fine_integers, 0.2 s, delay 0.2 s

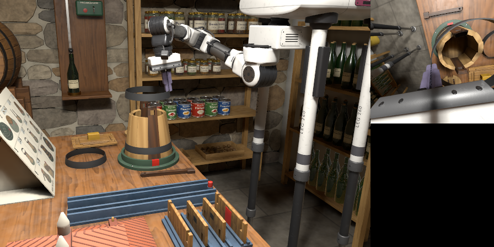R 579 -72 271, -14 0 -99, 99 1 -14, 2. Base. Camera 935 1109 502, -33 -90 -29, -94 33 2
57861,-7175,27068,-21345,-21575,1486,189,0,0,0

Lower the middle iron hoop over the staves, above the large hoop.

57807,-7115,26246,-21406,-21633,1473,0,9,5,0
